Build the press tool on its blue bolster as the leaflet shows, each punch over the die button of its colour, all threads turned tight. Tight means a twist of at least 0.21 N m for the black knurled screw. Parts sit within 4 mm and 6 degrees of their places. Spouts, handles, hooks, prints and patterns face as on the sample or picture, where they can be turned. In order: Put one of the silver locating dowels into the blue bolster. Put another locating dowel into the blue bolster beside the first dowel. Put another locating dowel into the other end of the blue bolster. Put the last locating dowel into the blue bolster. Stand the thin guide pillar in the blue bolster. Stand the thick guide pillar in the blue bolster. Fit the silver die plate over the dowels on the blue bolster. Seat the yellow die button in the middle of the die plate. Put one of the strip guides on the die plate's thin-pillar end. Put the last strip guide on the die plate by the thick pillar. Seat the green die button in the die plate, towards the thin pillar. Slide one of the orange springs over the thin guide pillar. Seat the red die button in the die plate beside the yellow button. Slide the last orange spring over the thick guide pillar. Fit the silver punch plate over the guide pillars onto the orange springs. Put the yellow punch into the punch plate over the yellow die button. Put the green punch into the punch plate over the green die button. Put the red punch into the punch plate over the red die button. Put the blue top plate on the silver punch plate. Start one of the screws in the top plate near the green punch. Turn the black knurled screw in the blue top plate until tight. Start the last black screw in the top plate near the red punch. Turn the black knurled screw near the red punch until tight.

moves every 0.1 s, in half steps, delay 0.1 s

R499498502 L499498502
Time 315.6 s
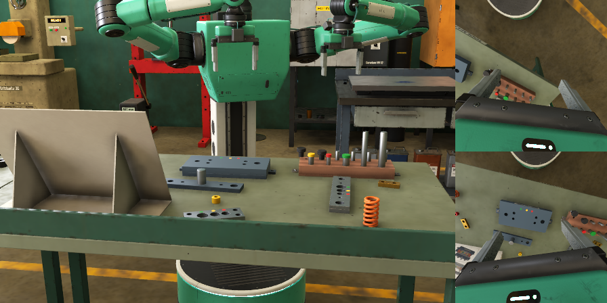C516 R505545637500600501597500522110e414503644 L592553668500600501597500523110e665512723

B501500496
B504500487
B507499475
B510499463
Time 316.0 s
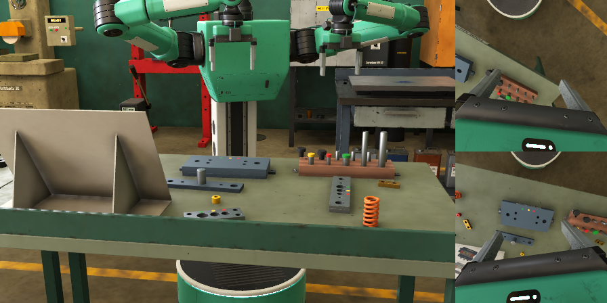C516 R502544636500600500598500520110e412503645 L590553665500600501598500520110e665512720

B514498452
B516498442
B518498435
B520498430
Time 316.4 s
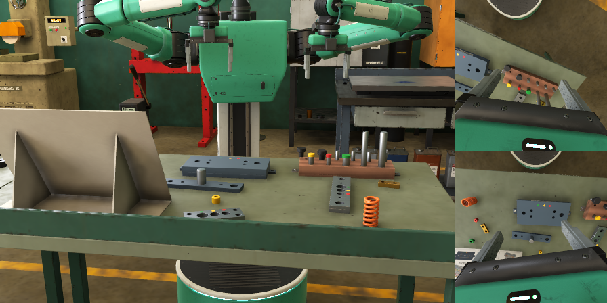C516 R483545632500600501600500504110e397503654 L573553647500600501600500504110e657512693

B521497427
B520497425
B520497426
R498498506 B519497430
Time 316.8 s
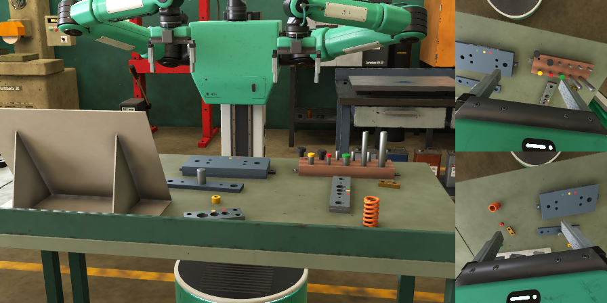C516 R454545632500600501598500481110e376503673 L546553626500600501598500481110e639512653

B518497437
B516498445
B513499454
B509499464
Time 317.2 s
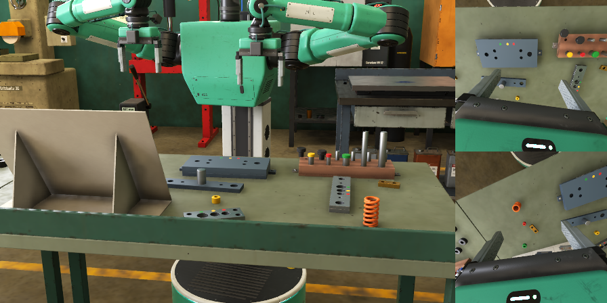C516 R431545637500600501593500463110e362503693 L520553614501600501593500464110e615512621

B506499477
B503500490
hold
hold
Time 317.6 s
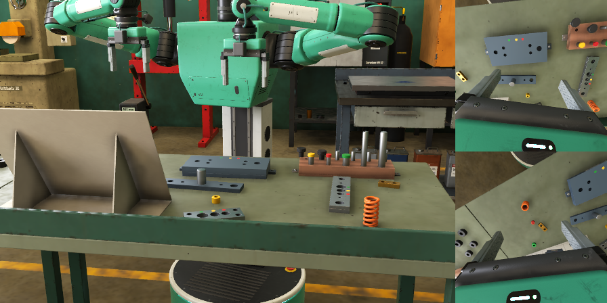C516 R424545640500600501591500458110e357503702 L512553612501600501591500458110e604512611

hold
hold
hold
hold
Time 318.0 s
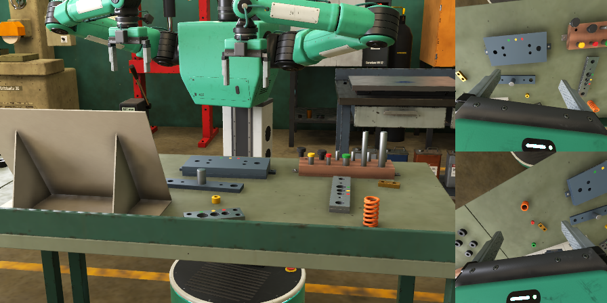C516 R425545640500600501591500458110e357503702 L513553612500600501591500458110e605512611

hold
L512504504500504500500
L526510505500508500460
L551520507500516500460
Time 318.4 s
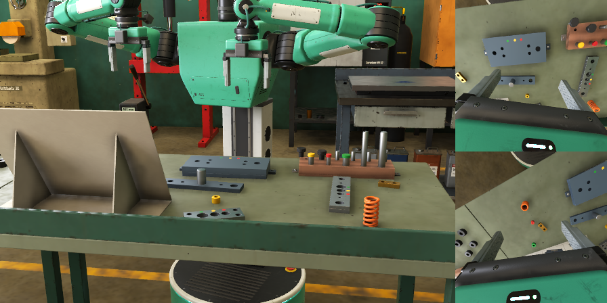C516 R425545640500600501591500458110e357503702 L514554612500600501590500456110e606512611

L572528508500524500460
L585536511499528502460
L593540512499530502460
L595540511498530499478
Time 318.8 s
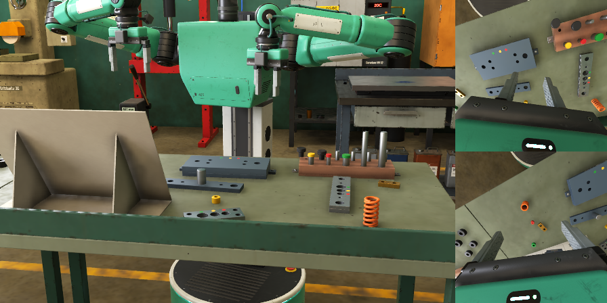C516 R425545640500600501591500458110e357503702 L530561614499600501580501440037e620520620

L595540511500532497500
L594540510498532499500
L595540511500532500500
L594540513500532500500
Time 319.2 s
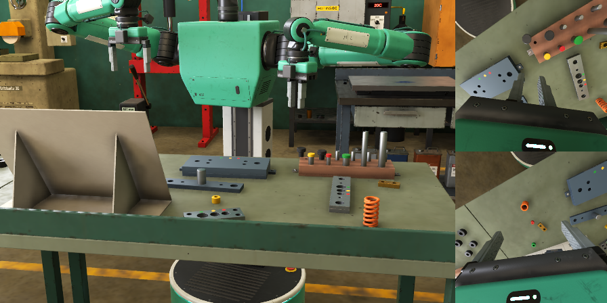C516 R425545640500600501591500458110e357503702 L552570615500600500564500423026e638530639

L594540513498530499500
L593540512498530499500e540530605
L587540510498530499500e531530600
L565546508500524497500e522520576
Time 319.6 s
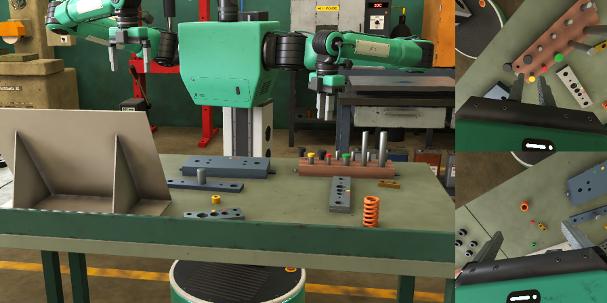C516 R425545640500600501591500458110e357504702 L573580618499600500544500410026e650537664

L541554506500514497500e510508546
L520566503500506497500
L504570501500502500500
L499554502
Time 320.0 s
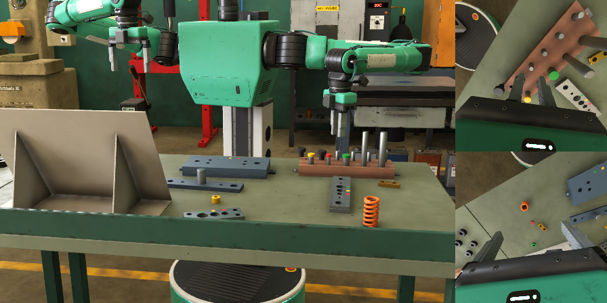C516 R425545640500600501591500458110e357503702 L581593618500600500535500406026e653540677

L499532502
L500514503
hold
hold
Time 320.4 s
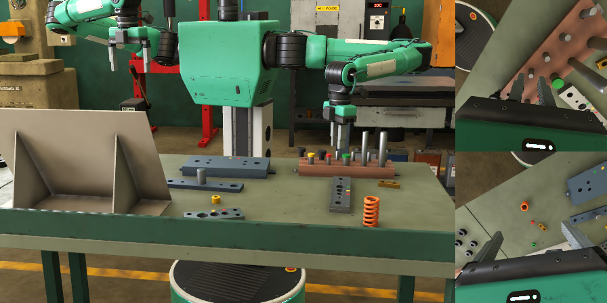C516 R425545640500600501591500458110e357503702 L581600618500600500535501406026e654539677

hold
hold
L498498503
L496496505
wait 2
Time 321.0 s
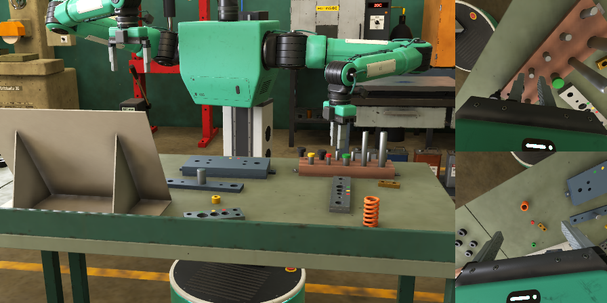C516 R425545640500600501591500458110e357503702 L581600618500600500535500406026e654539677

hold
L500506503
L502516501498500499500
L502526501
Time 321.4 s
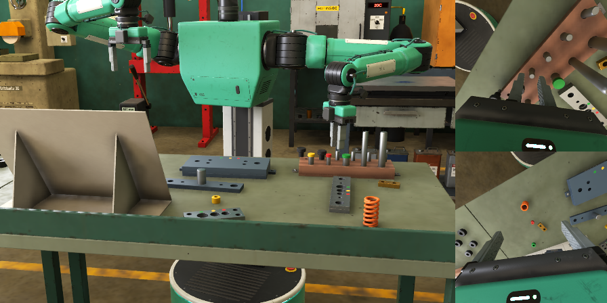C516 R425545640500600501591500458110e357503702 L581601619500600500535500406026e654538677

L499532502
L499530502e497502490
L499520502e499506494
L499508504
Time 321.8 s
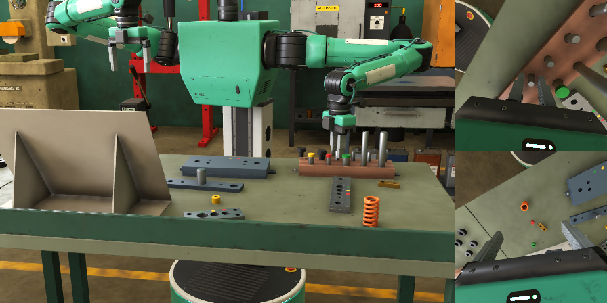C516 R425545640500600501591500458110e357503702 L581608618500600500535500406026e653538675

hold
hold
L499498502500500500474
hold
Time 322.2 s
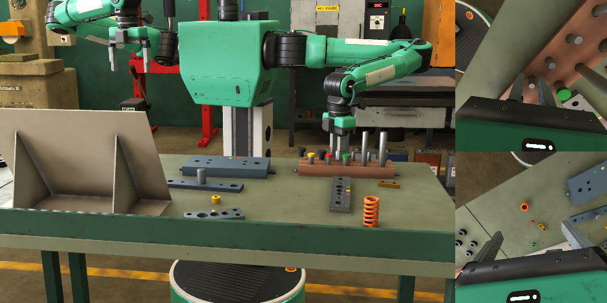C516 R425545640500600501591500458110e357503702 L581609619500600500535500406025e653539676

hold
hold
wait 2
L499484502
L499468502
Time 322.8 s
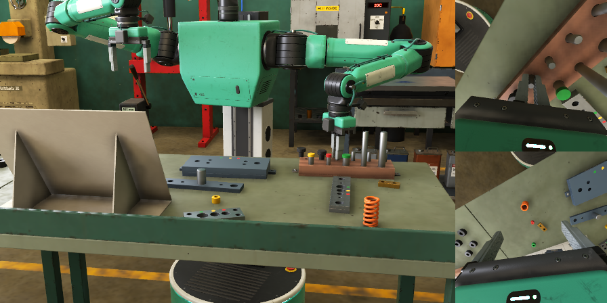C516 R425545640500600501591500458110e357503702 L581609618500600500535500406011e653538675

L498448503
L493434505
L479430504
L463438502
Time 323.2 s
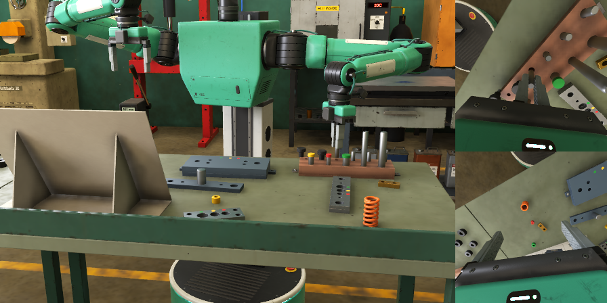C516 R425545640500600501591500458110e357503702 L580599618500600500535500406011e653539676

L439460500
L419482500
L402496499
L393500500
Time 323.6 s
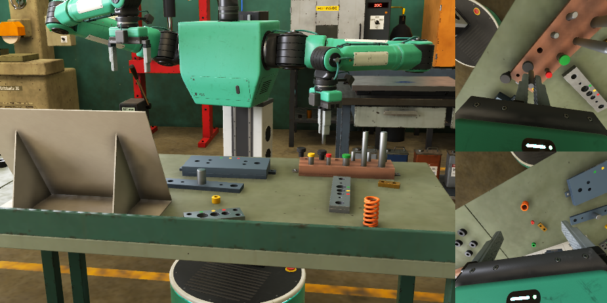C516 R425545640500600501591500458110e357503702 L568590618501600500535500406011e650536662

L389502502
L388504501e421478377
L388506501e412474382
L388506501
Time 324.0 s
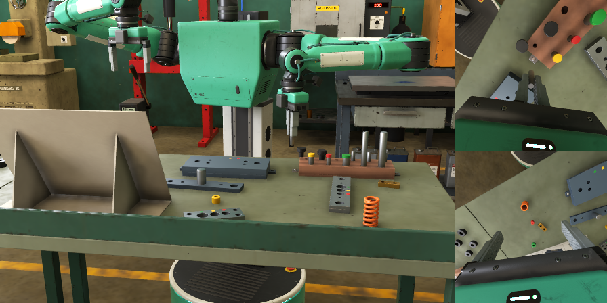C516 R425545640500600501591500458110e357503702 L544591618501600500535500406011e635532635

L389506499
L390506500
L390506500e387488424
L390506500
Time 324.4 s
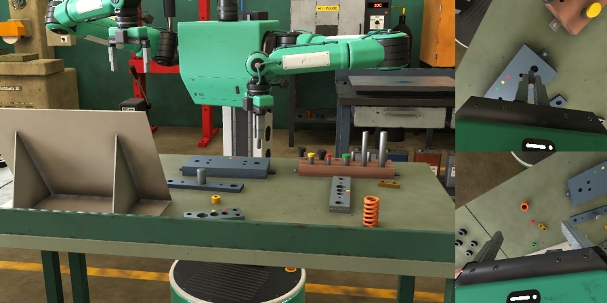C516 R425545640500600501591500458110e357503702 L519593618501600500535500406011e611528612

L390506500
L393506500
L406506500
L425508502e423504478
